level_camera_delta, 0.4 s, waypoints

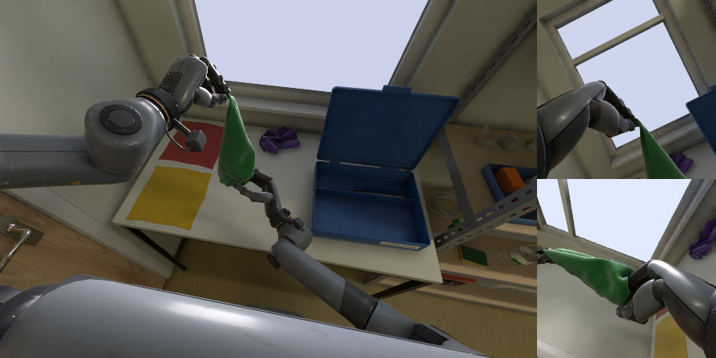R -75 525 348, -91 -38 16, 18 -1 98, 22, tips 16 27 124, 25 66 125, 6 66 125, -14 66 121. L -94 282 399, 36 72 59, -12 67 -74, 0, tips 17 -38 125, 24 -52 125, 6 -52 125, -13 -48 121. Base. Head 10 56. Camera 1579, 0 83 56, 100 0 0

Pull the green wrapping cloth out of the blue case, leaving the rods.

R459479498500500504501t500500500i500500500m500500500r500500500 L500500500t504470487i498519492m500510495r500500500 B500500500
